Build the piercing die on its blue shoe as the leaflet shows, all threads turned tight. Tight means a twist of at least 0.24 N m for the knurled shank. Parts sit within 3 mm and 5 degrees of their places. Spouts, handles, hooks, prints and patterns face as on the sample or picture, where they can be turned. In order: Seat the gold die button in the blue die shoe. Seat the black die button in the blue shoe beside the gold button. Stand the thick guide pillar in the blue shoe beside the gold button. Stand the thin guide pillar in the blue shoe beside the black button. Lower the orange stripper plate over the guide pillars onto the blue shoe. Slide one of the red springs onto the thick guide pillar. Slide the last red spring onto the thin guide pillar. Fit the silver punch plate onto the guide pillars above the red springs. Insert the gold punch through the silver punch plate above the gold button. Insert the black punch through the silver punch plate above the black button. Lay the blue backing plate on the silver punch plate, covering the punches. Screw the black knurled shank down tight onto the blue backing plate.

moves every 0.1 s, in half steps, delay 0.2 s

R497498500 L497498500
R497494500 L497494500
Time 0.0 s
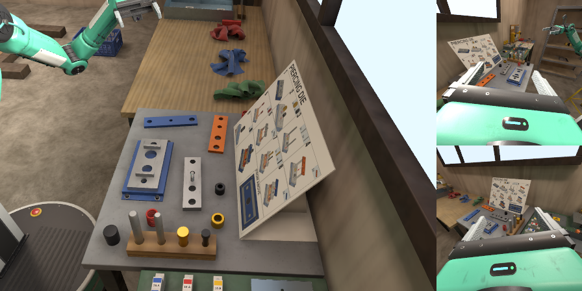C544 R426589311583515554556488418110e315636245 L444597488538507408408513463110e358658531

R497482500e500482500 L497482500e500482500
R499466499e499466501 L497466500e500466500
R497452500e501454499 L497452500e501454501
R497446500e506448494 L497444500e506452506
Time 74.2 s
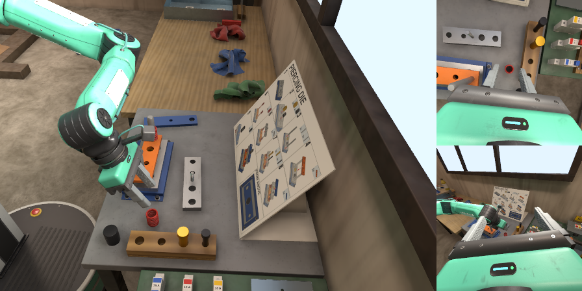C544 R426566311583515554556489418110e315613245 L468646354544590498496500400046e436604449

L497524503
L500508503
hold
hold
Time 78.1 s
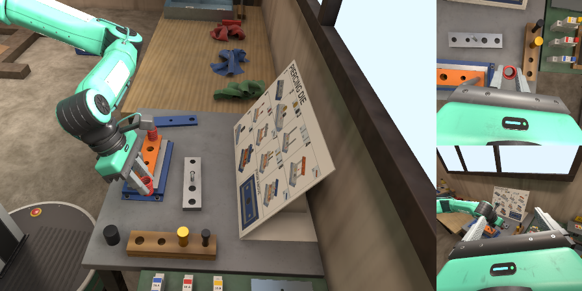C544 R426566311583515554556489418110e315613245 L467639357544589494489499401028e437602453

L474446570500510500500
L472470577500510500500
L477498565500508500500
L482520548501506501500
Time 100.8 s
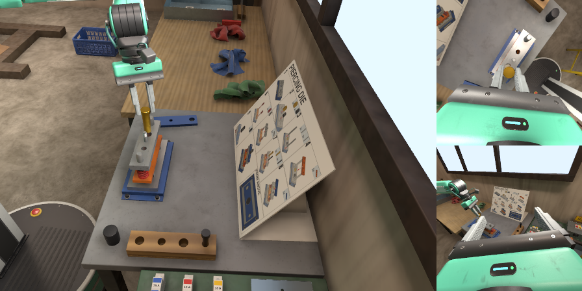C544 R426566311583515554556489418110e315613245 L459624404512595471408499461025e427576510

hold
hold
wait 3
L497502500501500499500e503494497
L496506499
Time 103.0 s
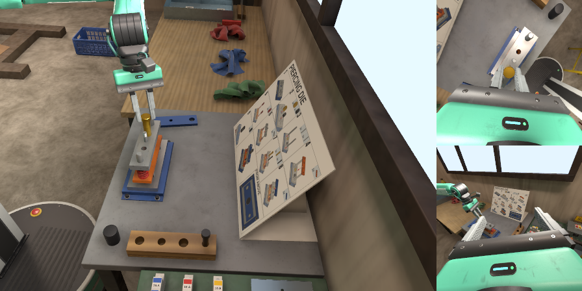C544 R426566311583515554556489418110e315613245 L459629404512595472407500462025e428578510

L497534503
L499530501
L499524501
L499516501
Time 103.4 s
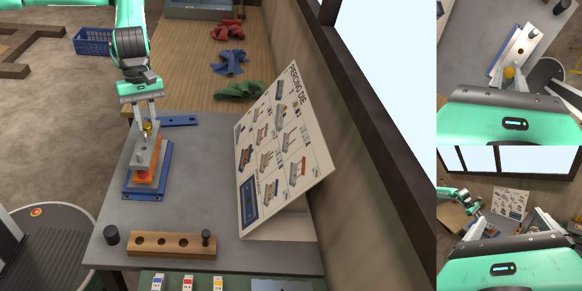C544 R426566311583515554556489418110e315613245 L459637404512595471407500462025e427582510

L499510501
L499504501
hold
hold
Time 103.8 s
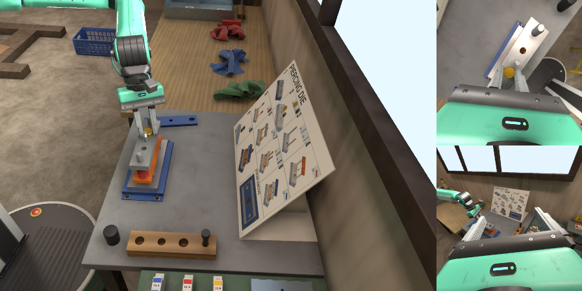C544 R426566311583515554556489418110e315613245 L459642404512595471407500462025e427584509

hold
L499498501500500500513
hold
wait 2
L497496503
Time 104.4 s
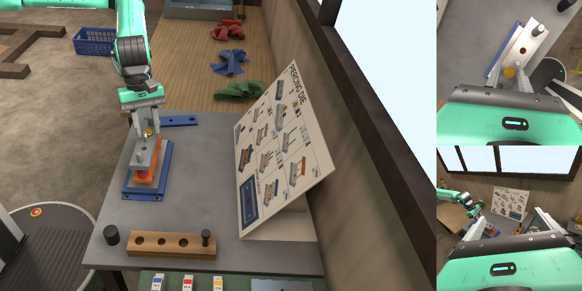C544 R426566311583515554556489418110e315613245 L459642404511595472407500462038e427584509

L497484503
L500470500
L504448490500496500500
L512432478500494500500e519466476
L527432454500490500500e530462454
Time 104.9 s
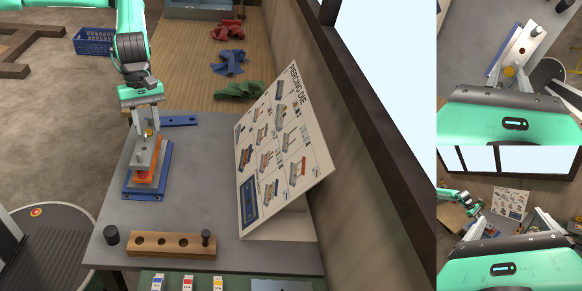C544 R426566311583515554556489418110e315613245 L459639404512595472407500462038e427583509

L539444431500486500500
L549462416500486500500
L555480410499484499500
L556498409499484499500
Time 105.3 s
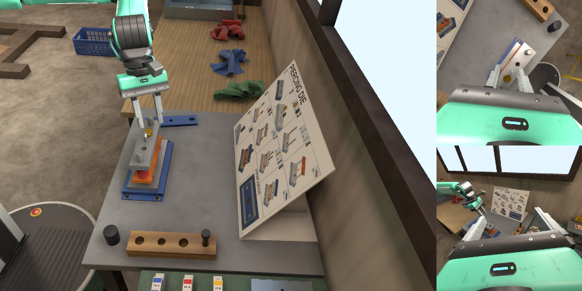C544 R426566311583515554556489418110e315613245 L465625394514595473411500455038e433576499

L555510410500484497500
L555522413500482497500
L555528413499482499500
L555532413499482499500
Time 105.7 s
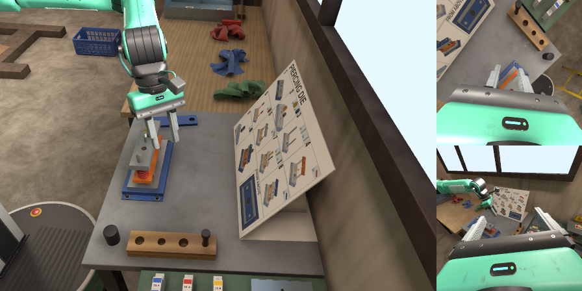C544 R426566311583515554556489418110e315613245 L478624374517595475417500445038e441575477

L553534414499484499500
L553536414499484499500
L551538417500484497500
L546544427500486497500
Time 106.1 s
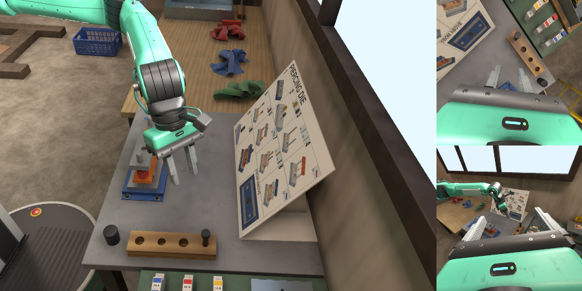C544 R426566311583515554556489418110e315613245 L489630357519595477424500436038e442578453

L539548440500490497500
L524542465
L510532487497498497500
L503516503
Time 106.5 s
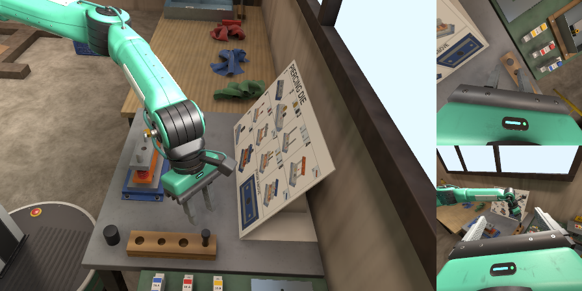C544 R426566311583515554556489418110e315613245 L500641337522595480431500427038e437581427

L500504506
hold
hold
hold
